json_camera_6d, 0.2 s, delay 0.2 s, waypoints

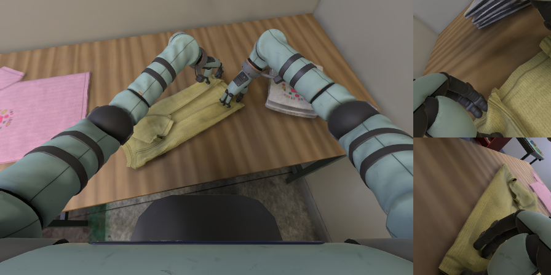R 93 -124 650, -2 43 90, -88 43 -22, 28, tips 13 20 104, 18 59 105, 3 62 104. L 23 -218 694, 1 42 91, -80 55 -24, 29, tips 13 -20 104, 18 -61 105, 4 -63 105. Base. Head 0 58. Camera 551, 0 -42 -91
{"right": {"position": [0.093, -0.124, 0.650], "rotation": [0.483, 0.793, -0.372, -0.875, 0.430, -0.222], "gripper": 0.028, "thumb": [0.013, 0.020, 0.104], "index": [0.018, 0.059, 0.105], "middle": [0.003, 0.062, 0.104]}, "left": {"position": [0.023, -0.218, 0.694], "rotation": [0.602, 0.723, -0.338, -0.798, 0.552, -0.241], "gripper": 0.029, "thumb": [0.013, -0.020, 0.104], "index": [0.018, -0.061, 0.105], "middle": [0.004, -0.063, 0.105]}, "base": [0.000, 0.000, 0.000], "head": [0.000, 1.011]}

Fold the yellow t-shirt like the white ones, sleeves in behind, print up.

{"right": {"position": [0.089, -0.120, 0.652], "rotation": [0.478, 0.796, -0.372, -0.878, 0.424, -0.220], "gripper": 0.000, "thumb": [0.014, 0.038, 0.099], "index": [0.017, 0.046, 0.102], "middle": [0.003, 0.054, 0.102]}, "left": {"position": [0.019, -0.214, 0.697], "rotation": [0.603, 0.722, -0.340, -0.798, 0.552, -0.242], "gripper": 0.000, "thumb": [0.014, -0.039, 0.099], "index": [0.017, -0.047, 0.102], "middle": [0.004, -0.053, 0.103]}, "base": [0.000, 0.000, -0.001], "head": [-0.004, 1.010]}
